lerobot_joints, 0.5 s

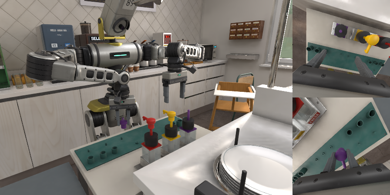R joints 91 37 -107 128 -100 77 -61, 306 -108 929, 0 0 -100, -45 -89 0, 32. L joints 88 32 -83 104 90 -96 74, 422 97 1033, 1 0 -100, 4 -100 0, 90. Torso joints 459. Base. Camera 977 -457 1279, -78 56 -30, 59 81 -2
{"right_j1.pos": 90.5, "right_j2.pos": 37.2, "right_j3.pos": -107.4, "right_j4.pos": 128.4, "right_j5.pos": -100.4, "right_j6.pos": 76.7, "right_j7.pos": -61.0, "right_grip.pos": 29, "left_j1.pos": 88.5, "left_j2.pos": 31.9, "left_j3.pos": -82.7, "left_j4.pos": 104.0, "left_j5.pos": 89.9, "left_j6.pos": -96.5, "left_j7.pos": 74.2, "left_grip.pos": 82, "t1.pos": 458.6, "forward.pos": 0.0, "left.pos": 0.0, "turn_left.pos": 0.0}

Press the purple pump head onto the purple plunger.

{"right_j1.pos": 93.4, "right_j2.pos": 17.9, "right_j3.pos": -99.2, "right_j4.pos": 106.6, "right_j5.pos": -89.2, "right_j6.pos": 81.4, "right_j7.pos": -75.9, "right_grip.pos": 21, "left_j1.pos": 87.7, "left_j2.pos": 55.8, "left_j3.pos": -81.8, "left_j4.pos": 122.6, "left_j5.pos": 92.3, "left_j6.pos": -96.0, "left_j7.pos": 68.4, "left_grip.pos": 82, "t1.pos": 458.0, "forward.pos": -0.1, "left.pos": 0.0, "turn_left.pos": 0.0}
